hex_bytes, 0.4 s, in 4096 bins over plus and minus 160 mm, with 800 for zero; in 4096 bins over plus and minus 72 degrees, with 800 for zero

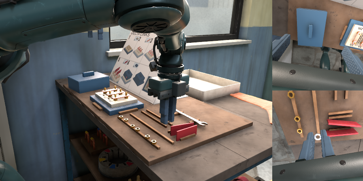R 88 272 588, 0 100 0, 78 0 62, 15. L -190 90 1097, 0 100 0, 53 0 -85, 110. Base. Camera 355, 0 31 95, 100 0 0

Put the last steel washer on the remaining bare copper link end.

BF28E671E800800800E6C800800800800800800000800800800
